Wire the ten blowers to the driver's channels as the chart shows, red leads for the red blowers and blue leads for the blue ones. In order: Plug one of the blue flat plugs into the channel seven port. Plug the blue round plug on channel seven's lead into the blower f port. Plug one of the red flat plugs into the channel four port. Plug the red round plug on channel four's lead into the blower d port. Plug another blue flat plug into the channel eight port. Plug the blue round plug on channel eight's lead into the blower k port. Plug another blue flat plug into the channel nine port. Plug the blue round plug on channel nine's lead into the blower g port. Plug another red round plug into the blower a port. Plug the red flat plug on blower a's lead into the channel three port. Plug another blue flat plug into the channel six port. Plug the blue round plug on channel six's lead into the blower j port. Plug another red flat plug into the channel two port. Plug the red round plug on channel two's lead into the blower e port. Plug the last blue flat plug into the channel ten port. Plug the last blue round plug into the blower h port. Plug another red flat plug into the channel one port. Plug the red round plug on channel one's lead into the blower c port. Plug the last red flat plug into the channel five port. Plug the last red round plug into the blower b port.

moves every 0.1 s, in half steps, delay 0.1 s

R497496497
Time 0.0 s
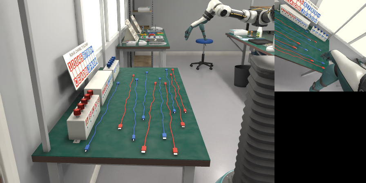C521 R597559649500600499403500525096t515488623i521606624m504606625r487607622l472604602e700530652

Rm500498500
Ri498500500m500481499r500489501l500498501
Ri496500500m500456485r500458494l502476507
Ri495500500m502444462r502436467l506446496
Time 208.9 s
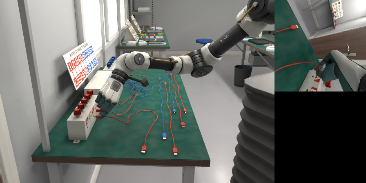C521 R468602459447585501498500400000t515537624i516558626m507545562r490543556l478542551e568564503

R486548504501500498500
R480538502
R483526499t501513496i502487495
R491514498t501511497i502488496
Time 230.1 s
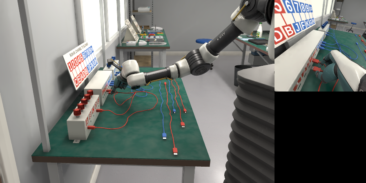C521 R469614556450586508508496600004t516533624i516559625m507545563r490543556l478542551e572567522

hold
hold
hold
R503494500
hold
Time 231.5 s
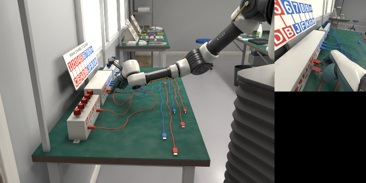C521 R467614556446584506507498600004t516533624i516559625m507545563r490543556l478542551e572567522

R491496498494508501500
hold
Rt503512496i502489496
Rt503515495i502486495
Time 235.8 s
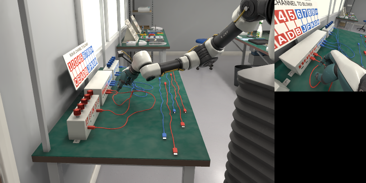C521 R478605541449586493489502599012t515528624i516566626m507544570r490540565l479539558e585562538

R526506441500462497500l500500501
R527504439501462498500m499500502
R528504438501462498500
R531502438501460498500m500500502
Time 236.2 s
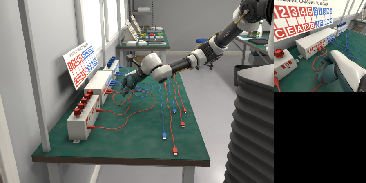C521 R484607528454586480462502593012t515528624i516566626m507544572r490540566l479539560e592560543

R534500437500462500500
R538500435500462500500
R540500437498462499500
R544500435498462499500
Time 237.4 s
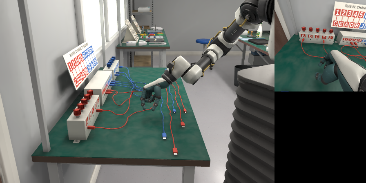C521 R515608486484586452406501533012t515528624i516566626m507544574r490540566l479539560e608553552

R548496446496470502500
R537496455499476502500
R527496468499482502500
R514496480
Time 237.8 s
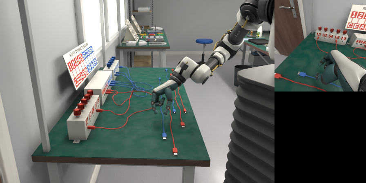C521 R526607475494585448401500512012t515528624i516566626m507544574r490540566l479539560e615557549

hold
hold
hold
hold
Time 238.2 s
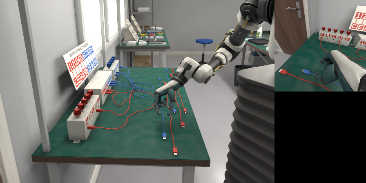C521 R528607473496585447400500508012t515528624i516566626m507544574r490540566l479539560e617558548

hold
R497500495
R497502495501498498500
hold
R500500497500500500500
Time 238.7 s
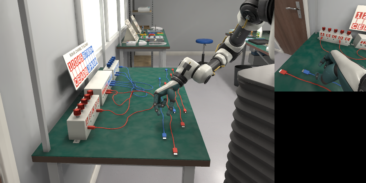C521 R528607473496585447400500507012t515528624i516566626m507544574r490540566l479539560e617559547

R500498497
hold
R497504485
R497512469
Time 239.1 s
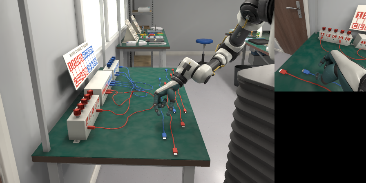C521 R528607473496585447400500507012t515528624i516566626m507544574r490540566l479539560e617559548

R497520453
R498528449
R498538452
R499544460
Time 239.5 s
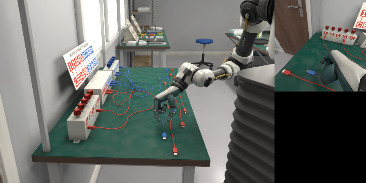C521 R527612465496585447400500507012t515528624i516566626m507544574r490540566l479539560e624575529

R498542477
R498536490
R500526497
R500516497
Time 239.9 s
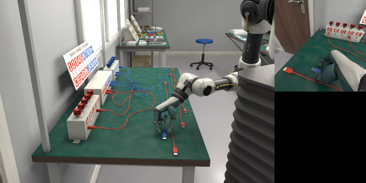C521 R527621460496585447400500507012t515528624i516566626m507544574r490540566l479539560e628582515

R500506497
hold
hold
hold
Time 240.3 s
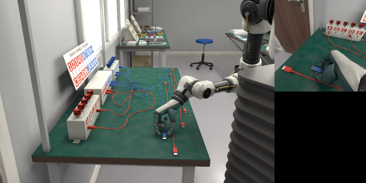C521 R527623460496585447400500507012t515528624i516566626m507544574r490540566l479539560e628582514

R500500497t500504500i500495500
hold
Rt500504500i500495500
Rt499505500i500494500
R498500499i500494500
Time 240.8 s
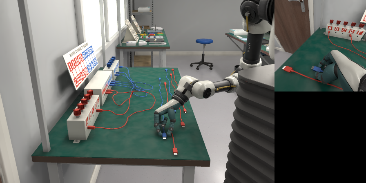C521 R527623460496585447400500507007t515530625i516561626m507544574r490540566l479539560e628582514

Rt500506500i501494500
Rt500505499i501496499
Rt500510497i501491497m500500498r500500498l500501499
Rt501516495i502487495m500500497r500500497l501500497
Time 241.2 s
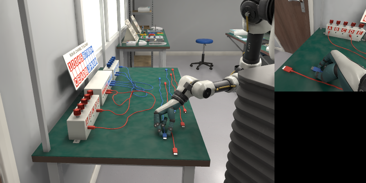C521 R527623460496585447400500507005t516530625i516558626m507544574r490540566l479539560e628582515

Rt500517494i502486494m500500497
Rt501518494i503485494m500500497r500500497l501500497
Rm500500497r500500497l501500497
Rt500517495m500500497
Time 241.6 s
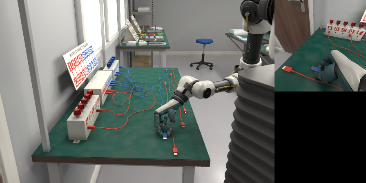C521 R527623460496585447400500507004t516532625i516557626m507544570r490540562l479539556e628582514

Rm500500497r500500497l500500498
hold
R500498497t501520493i502482493m500500497r500500497l500500498
R500490497t501525491i503478491m500500497r499501498l500501498
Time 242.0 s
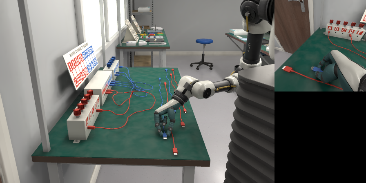C521 R527623460496585447400500507004t516532625i517557626m507544567r491540559l479539554e628582514

R498478499t501522492i503480492m500500497
R497458500500502500500t501515496i502486495m500500497r499501498l500501499
R495444503500504500500t502512497i502488496m500501498r500501499l500501499
R483436517500514500500r500501499
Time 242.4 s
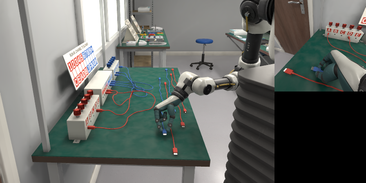C521 R527617460496585447400500508004t515532625i516558626m507544563r490541557l479540552e627582516

R470440532500526500500r500502499l500501499
R461452540502534501500
R458466544502538501500
R457478545502538501500t502515495i503486495
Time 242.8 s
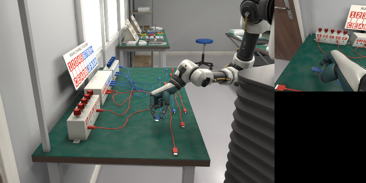C521 R520606468485585449404500527004t515532625i516558626m507545563r490543556l478541551e622579523

R457486545500538500500t501513496i502488496
R457490545501540498500t502515496i502485495
R457490545503540500500t501512497i501487496
R457492545502538501500t502513496i502486495
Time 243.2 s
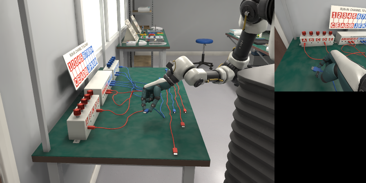C521 R510603478472585455416500554004t515532625i516558626m507545563r490543556l478542551e615578525

R457492545502538501500t501512496i502487495
R457492545503538500500
R457492545503538500500t501514496
R458492544500538500500t502513496i502488496
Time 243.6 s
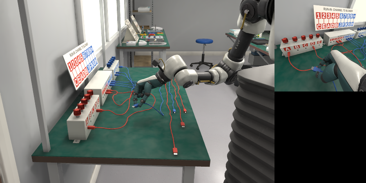C521 R500602489461585466434499575005t515532625i516557626m507545563r490543556l478542551e608579523

R457490545500540500500
R457490545503538500500
R457490545503538500500
R458492544503538500500t501512497
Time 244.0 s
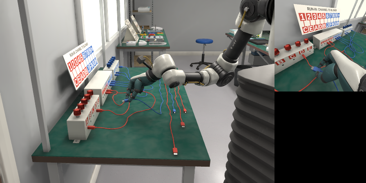C521 R491601500453585478457499590004t516532625i516558626m507545563r490543556l478542551e598580519

R457492542503538500500
R456490544500538500500
R457490545500538500500t501515496i502486495
R458490544503538500500t501513496i502488496
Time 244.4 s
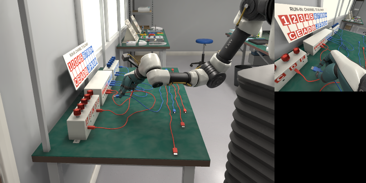C521 R481600510449586492484499599004t516532625i516558626m507545563r490543556l478542551e586579513

R464492537503534500500t501514496i502487495
R470492530500528500500t501512497i502488496
R477492525500522500500
R488494514
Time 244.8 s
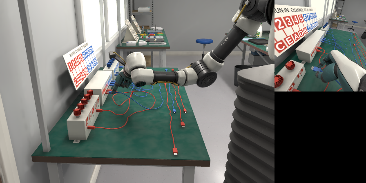C521 R473599518449586505508499600004t516532625i516558626m507545563r490543556l478542551e574576506

hold
hold
hold
R501496498
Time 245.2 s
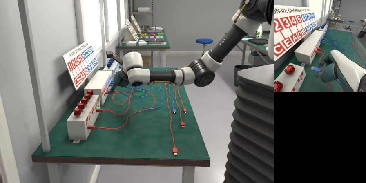C521 R472598520449586507510498599004t516532625i516558626m507545563r490543556l478542551e572575505

hold
R501496498500502500500 B499499500
B497495500
B494489500
B490483500
